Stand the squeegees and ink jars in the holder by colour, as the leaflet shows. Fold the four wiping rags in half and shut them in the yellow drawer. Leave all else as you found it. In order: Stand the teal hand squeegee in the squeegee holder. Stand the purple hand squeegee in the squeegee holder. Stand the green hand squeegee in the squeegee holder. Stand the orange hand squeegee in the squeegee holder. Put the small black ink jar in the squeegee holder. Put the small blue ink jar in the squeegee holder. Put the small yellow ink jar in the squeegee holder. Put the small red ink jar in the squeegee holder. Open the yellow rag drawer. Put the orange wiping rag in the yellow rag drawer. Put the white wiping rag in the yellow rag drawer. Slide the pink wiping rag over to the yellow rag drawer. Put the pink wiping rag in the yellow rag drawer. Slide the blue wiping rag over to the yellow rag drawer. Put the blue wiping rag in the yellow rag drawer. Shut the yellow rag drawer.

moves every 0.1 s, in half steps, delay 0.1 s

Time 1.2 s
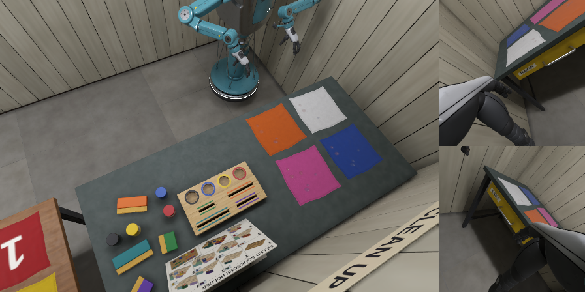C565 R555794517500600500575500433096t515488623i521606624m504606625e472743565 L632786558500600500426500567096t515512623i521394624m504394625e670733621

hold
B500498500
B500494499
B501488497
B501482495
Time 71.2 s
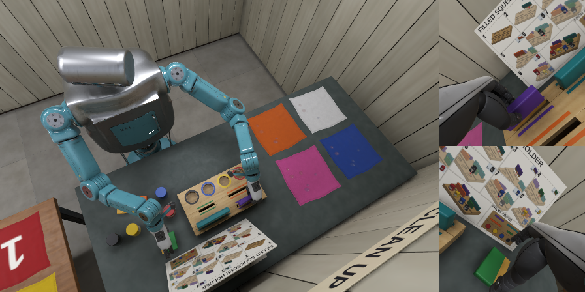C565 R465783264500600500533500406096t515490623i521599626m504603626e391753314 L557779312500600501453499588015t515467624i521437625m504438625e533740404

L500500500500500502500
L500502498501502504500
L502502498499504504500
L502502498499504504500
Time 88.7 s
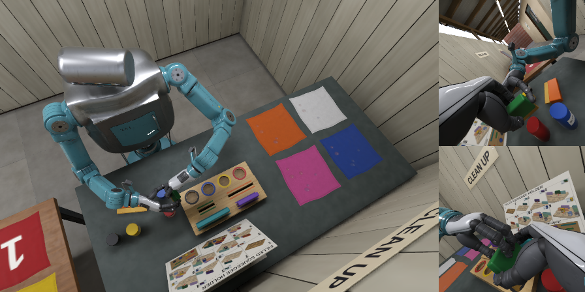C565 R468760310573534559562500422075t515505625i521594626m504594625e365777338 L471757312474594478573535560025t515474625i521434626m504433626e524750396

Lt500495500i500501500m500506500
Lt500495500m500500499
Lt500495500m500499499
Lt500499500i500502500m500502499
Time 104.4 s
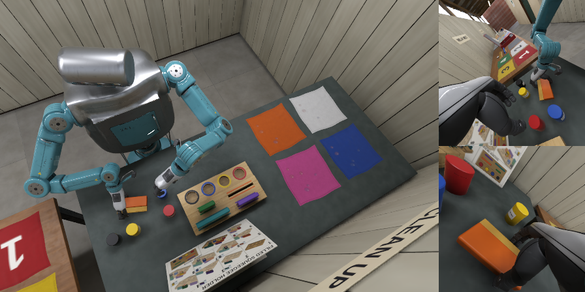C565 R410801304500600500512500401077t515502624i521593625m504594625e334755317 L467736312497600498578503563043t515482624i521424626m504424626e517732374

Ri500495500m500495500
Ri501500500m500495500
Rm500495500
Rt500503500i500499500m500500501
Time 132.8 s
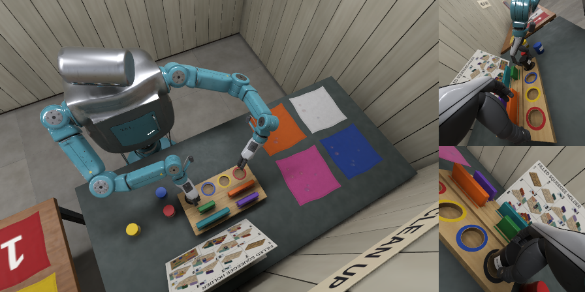C565 R489785314500600500558500419043t515516624i521573625m504574625e404743314 L550762353500600500551500586075t515498624i521408625m504408626e539732435

R498502500
R498504500
R500506500
R500506500
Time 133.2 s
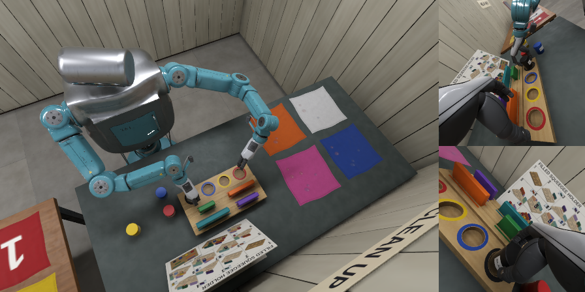C565 R489786315500600500558500419043t515516624i521573625m504574625e403743314 L550762353500600500551500586075t515498624i521408625m504408626e539732435

R500506500
R500506500
R500506500
R500506500
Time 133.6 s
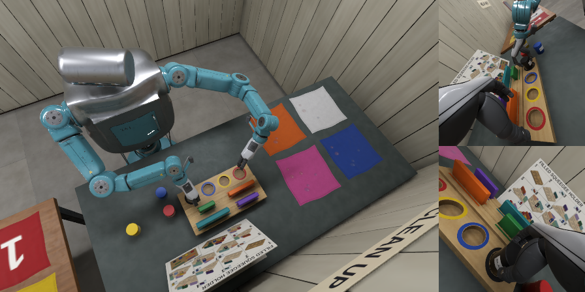C565 R489787314500600500558500419043t515516624i521573625m504574625e403744315 L550762353500600500551500586075t515498624i521408625m504408626e539732435

R500506500
R500506502
R500506502
R500506500
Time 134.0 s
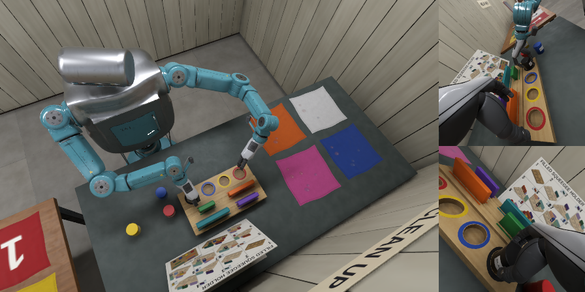C565 R489789315500600500558500419043t515516624i521573625m504574625e403745315 L550762353500600500551500586075t515498624i521408625m504408626e539732435

R500506500
R500506500
R500504500
R500504500
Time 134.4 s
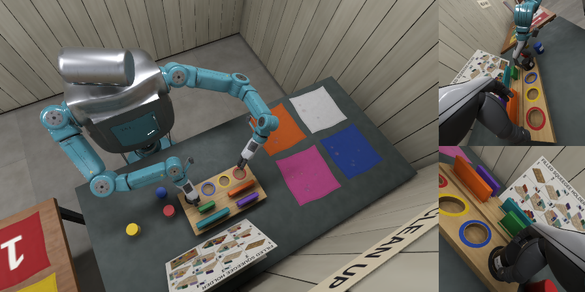C565 R489790315500600500558500419043t515516624i521573625m504574625e403745315 L550762353500600500551500586075t515498624i521408625m504408626e539732435

R500506500
R498508498
R500500500
hold
R500500500
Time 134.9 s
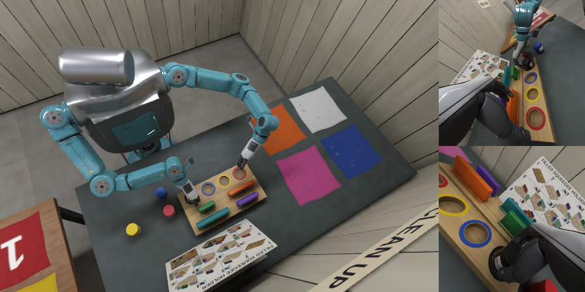C565 R489790315500600500558500419043t515516624i521573625m504574625e403745315 L550762353500600500551500586075t515498624i521408625m504408626e539732435

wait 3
Rt501513499i499492499m500495499
Rt500504500i500497500m500498500
Rt500499500i500501500m500501500
Rt500499500
Rt500499500i500502500m500502500
Rt500498500i500503500m500503500
Rt500495500i500507500m500507500
Rt500493500i500509500m500509500
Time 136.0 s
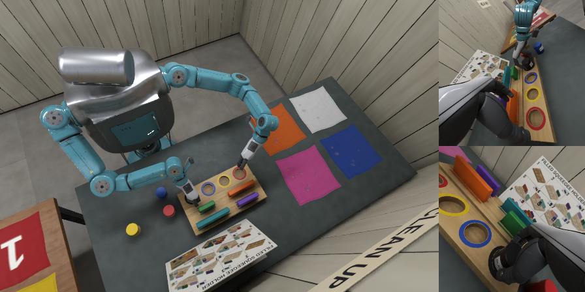C565 R489790315500600500558500419048t515513625i521576625m504576625e403745315 L550762353500600500551500586075t515498624i521408625m504408626e539732435

Rt500496500i500508500
hold
hold
hold
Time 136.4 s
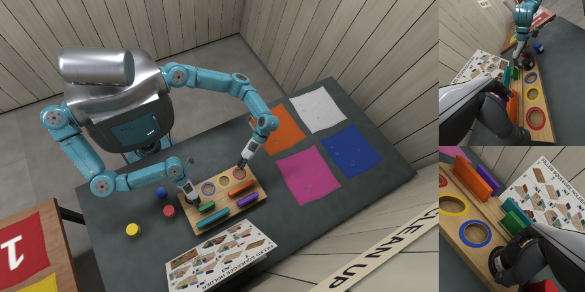C565 R489791315500600500558500419063t515508625i521585625m504585625e403745315 L550762353500600500551500586075t515498624i521408625m504408626e539732435

R500494500
R498486500
R498472498
R498462500i500501500m500501500
R492454501500502500500
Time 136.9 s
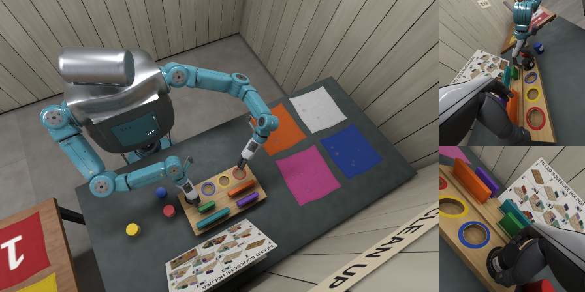C565 R488787315500600500558500419063t515508625i521585625m504585625e403744315 L550762353500600500551500586075t515498624i521408625m504408626e539732435

R482454501500506500500t500498500i500502500m500502500
R462462502500512500500m500502500
R440476506500518500500i500502500m500503500
R422488509500522500500m500502500e459512482
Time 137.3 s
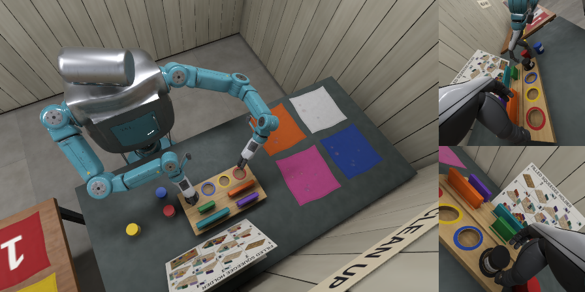C565 R484778315500600500555500416066t515506625i521587625m504587625e402742312 L550762353500600500551500586075t515498624i521408625m504408626e539732435

R412494508500526502500t500498500i500502500e454512481
R408500507500528502500m500501500e453498475
R410504509500528502500e456482467
R422510507500524502500e462474468
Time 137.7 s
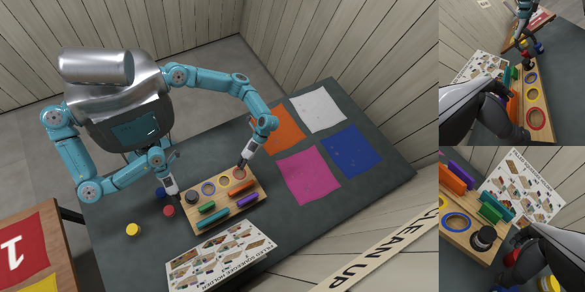C565 R466776317501600500539499408069t515505625i521589625m504589625e392744308 L550762353500600500551500586075t515498624i521408625m504408626e539732435

R438518506500518502500e469476475
R460526504502512502500e481480481
R478530502502508502500e490484487
R492524499e497488492
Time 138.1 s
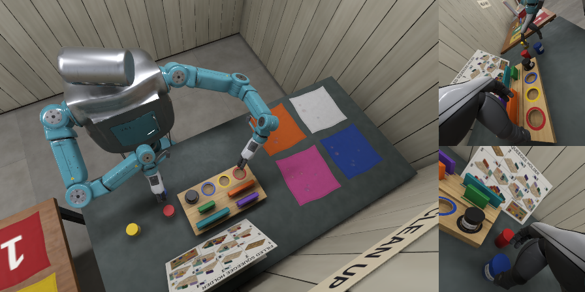C565 R453780318501600500526500403070t515504625i521589625m504589625e385739302 L549762353500600500551500586075t515498624i521408625m504408626e539732435

R498516500e499490496
R500508500e502494498
hold
hold
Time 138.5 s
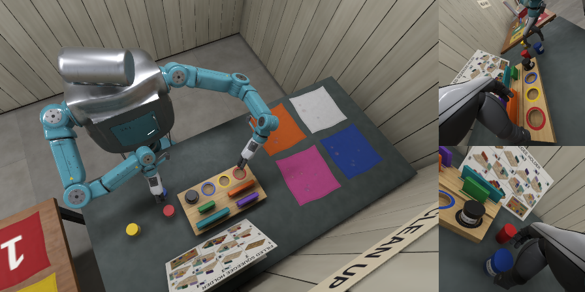C565 R452783318500600500524500403070t515504625i521589625m504589625e385737301 L550761353500600500551500586075t515498624i521408625m504408626e539732435

R500500500
hold
R500504500
R500508500
R500514500
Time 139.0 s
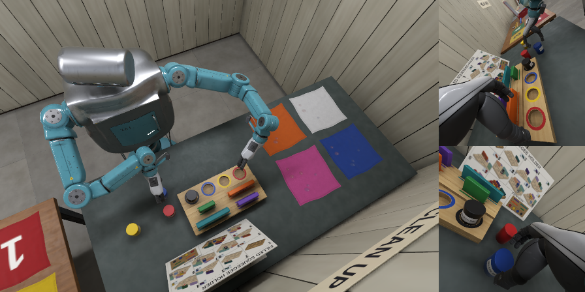C565 R452784318500600501524501403070t515504625i521589625m504589625e385737301 L550762353500600500551500586075t515498624i521408625m504408626e539732435

R500520500
R500526500498500500500
R500530500
R500528500
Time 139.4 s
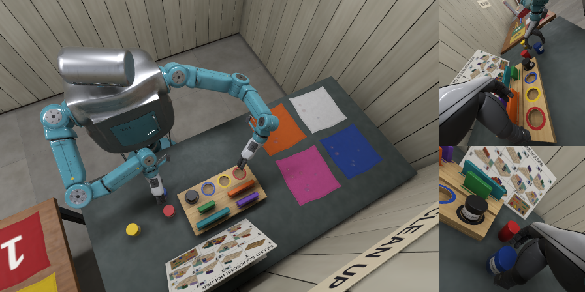C565 R452789318500600500524500403070t515504625i521589625m504589625e385739302 L550762353500600500551500586075t515498624i521408625m504408626e539732435

R500524500
R500516500
R500510500
hold
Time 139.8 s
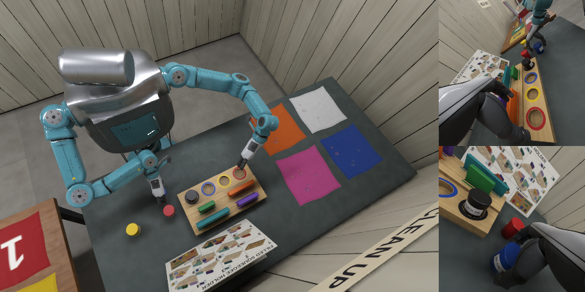C565 R452793318500600500524500403070t515504625i521589625m504589625e384742303 L550762353500600500551500586075t515498624i521408625m504408626e539732435

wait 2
Rt500504500i500495500m500495500
hold
Ri500495500m500495500
Rt500504500i500495500m500495500
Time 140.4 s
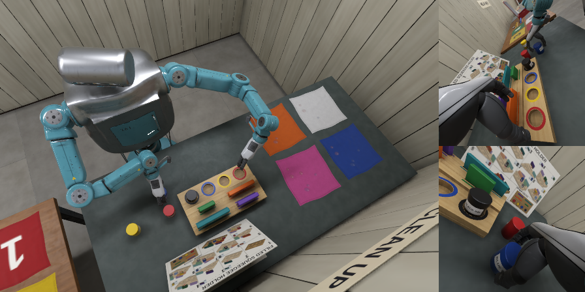C565 R452793318500600500524500403064t515507625i521586625m504586625e384742303 L550762353500600500551500586075t515498624i521408625m504408626e539732435

Ri500495500m500495500
Rt500504500i500495500m500495500
Rt500504500i500495500m500495500
Rt500504500i500495500m500495500
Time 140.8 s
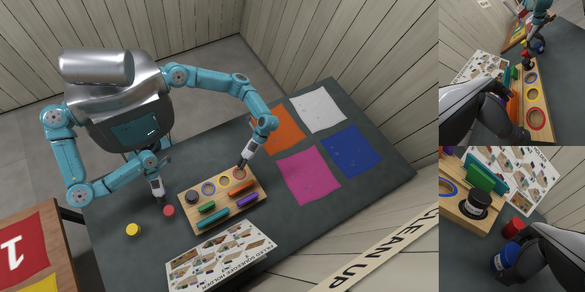C565 R452793318500600500524500403055t515511625i521580625m504580625e384742303 L550762353500600500551500586075t515498624i521408625m504408626e539732435

Rt500504500i500495500m500495500
Rt500504500i500495500m500495500
Rt500499500i500499500m500499500
Rt501506499i500497499m500499499
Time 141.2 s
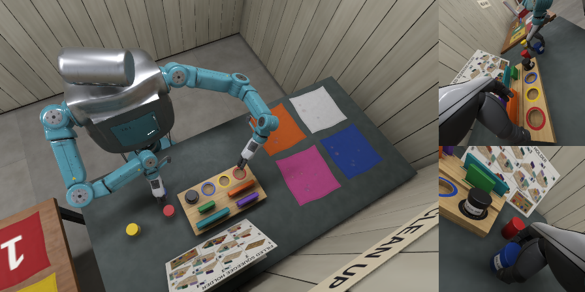C565 R452793318500600500524500403046t515514625i521575625m504575626e384742303 L550762353500600500551500586075t515498624i521408625m504408626e539732435

Rt501513498i500494499m500498499
Rt501517497i500491498m500496498
Rm500495499
Rt501516498i499489498m500493499
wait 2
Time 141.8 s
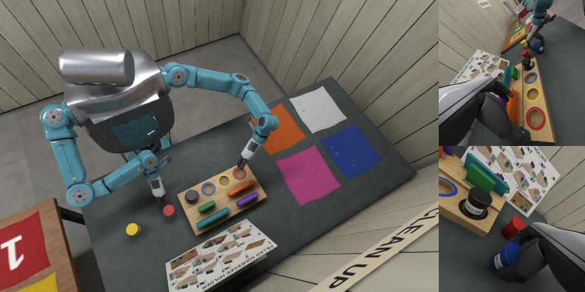C565 R452794318500600500524500403043t515516624i522574625m504575625e384742303 L550762353500600500551500586075t515498624i521408625m504408626e539732435

hold
R500496500
R500490500
R500478500
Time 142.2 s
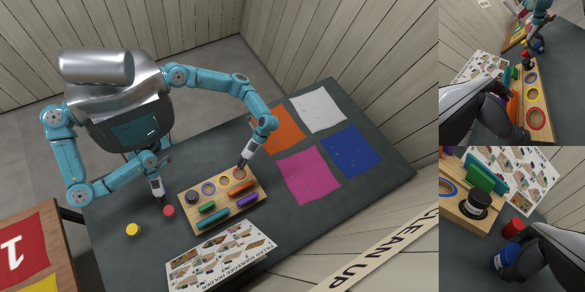C565 R452793318500600500524500403043t515516624i521574625m504574625e384742303 L550762353500600500551500586075t515498624i521408625m504408626e539732435

R500464500e507478491
R500446500e510464486
R504432501e517444481
R511426502500498500500e525426480
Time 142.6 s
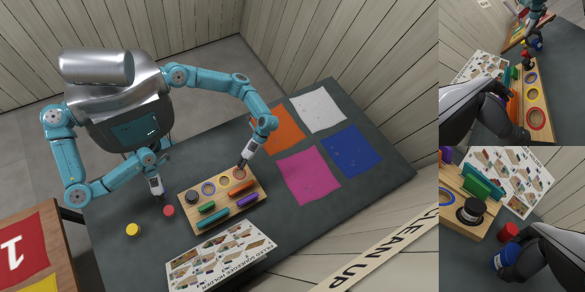C565 R452784318500600500524500403043t515516624i521574625m504574625e385738301 L550762353500600500551500586075t515498624i521408625m504408626e539732435

R519430503500494502500e530418483
R537448506500490502500e536428494
R556466507500486500500e539452506
R575482510500482500500e545474515
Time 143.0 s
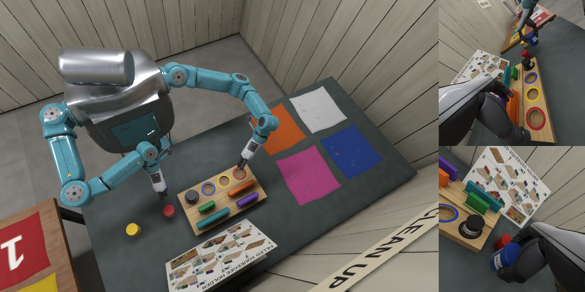C565 R458772319500600500529500404043t515516624i521574625m504574625e392722298 L550761353500600500551500586075t515498624i521408625m504408626e539732435

R585492510502478500500
R589496512500476500500
R589498512500476498500
R591498511500476498500
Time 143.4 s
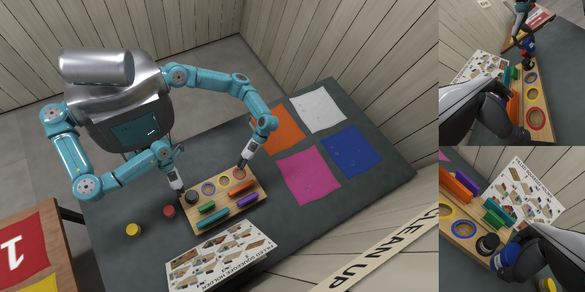C565 R476770321499600500544501410043t515516624i521574625m504574625e402718303 L550762353500600500551500586075t515498624i521408625m504408626e539732435

R591500511500478498500
R591500511500478498500
R587502512502476498500
R579506509502478498500t500517497
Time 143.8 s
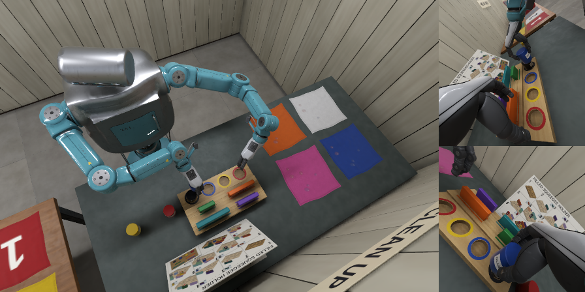C565 R495770324499600500559501419043t515516624i521574625m504574625e413718311 L550762353500600500551500586075t515498624i521408625m504408626e539732435

R566512507500482498500
R546524507500488498500
R527534504500494498500
R512542500
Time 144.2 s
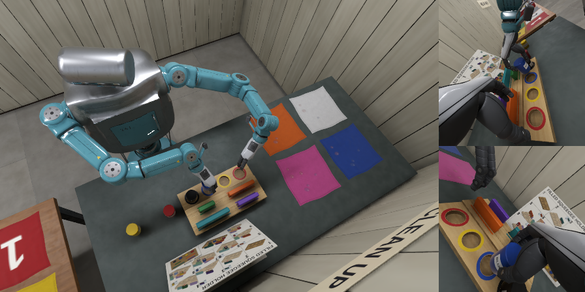C565 R507774326499600501567501426043t514516624i521574625m504574625e421719319 L550762353500600500551500586075t515498624i521408625m504408626e539732435

R504544499500498498500
R502540500e497536509
R500534500
R500524500
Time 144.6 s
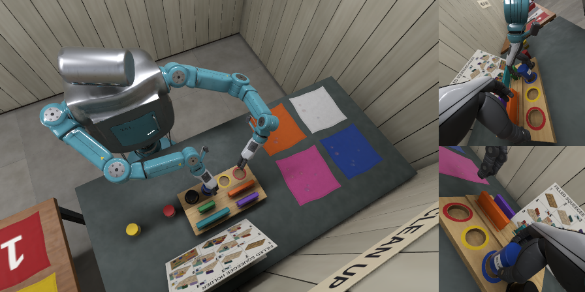C565 R509783326500600501568501427043t514516624i521574625m504574625e421725322 L550762353500600500551500586075t515498624i521408625m504408626e539732435

R500512500
R498506500
hold
hold
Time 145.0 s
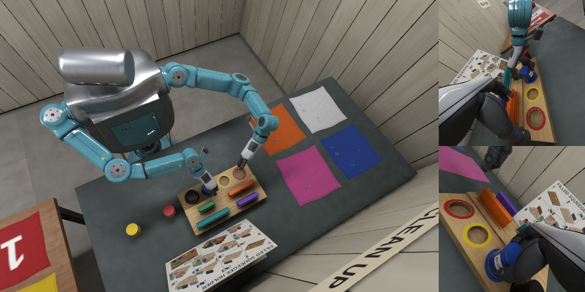C565 R508785326500600501568500427043t514516624i521574625m504574625e421728323 L550762353500600500551500586075t515498624i521408625m504408626e539732435

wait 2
R500500498
R500502498
R500504498
R500506500
R500506500
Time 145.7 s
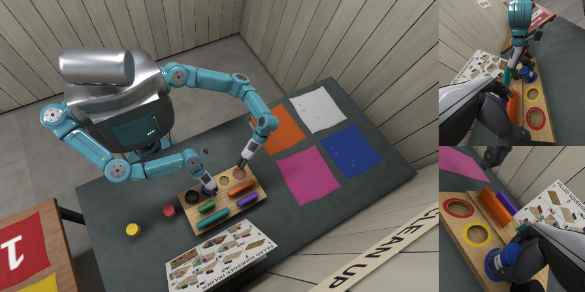C565 R508786325500600500568500427043t514516624i521574625m504574625e421728323 L550762353500600500551500586075t515498624i521408625m504408626e539732435

R500504500
R500504500
R500506500
R500506500
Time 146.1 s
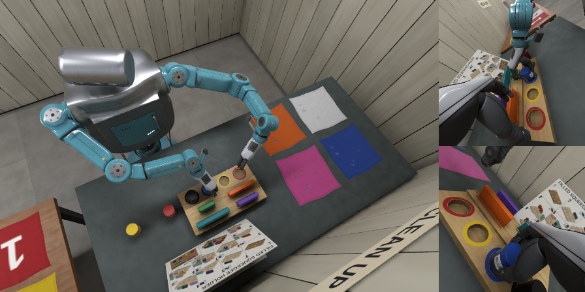C565 R508787325500600500568500427043t514516624i521574625m504574625e421729323 L550762353500600500551500586075t515498624i521408625m504408626e539732435

R498506500
R498506502
R500506500e499514506
R500506500e497518507
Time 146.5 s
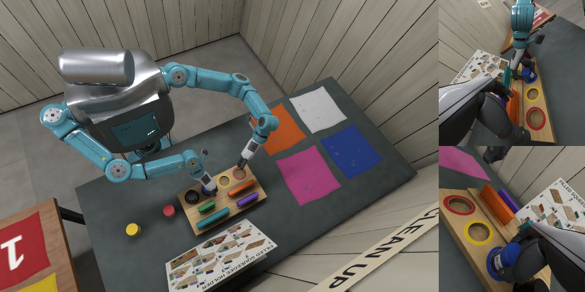C565 R508789325500600500568500427043t514516624i521574625m504574625e421730323 L550762353500600500551500586075t515498624i521408625m504408626e539732435

R500504500e499514506
R500506500
R500504500
R500506500
